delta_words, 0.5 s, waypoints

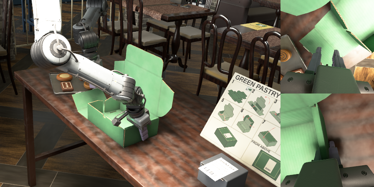R 77 741 1185, 28 93 23, 63 0 -77, 13. L -150 645 1436, 16 99 5, -23 9 -97, 31. Base. Camera 1545, 4 43 90, 100 -9 0

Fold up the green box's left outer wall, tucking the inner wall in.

R left 1 down 4 away 3 tipaway 1 close 5 L left 40 away 50 tipnear 7 ccw 32 tipright 4 close 21 B500500500
